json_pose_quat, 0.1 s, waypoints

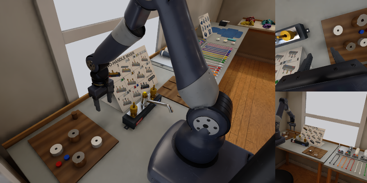R 485 44 165, 0 0 -100, -1 100 0, 64. Base. Camera 56 388 655, 45 -65 -61, -81 -59 3
{"arm": {"position": [0.485, 0.044, 0.165], "rotation": [0.001, 0.003, -1.000, 0.002], "gripper": 0.064}, "base": [0.000, 0.000, 0.000]}

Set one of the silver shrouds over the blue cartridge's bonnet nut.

{"arm": {"position": [0.533, 0.151, 0.120], "rotation": [0.000, 0.009, -1.000, 0.000]}}
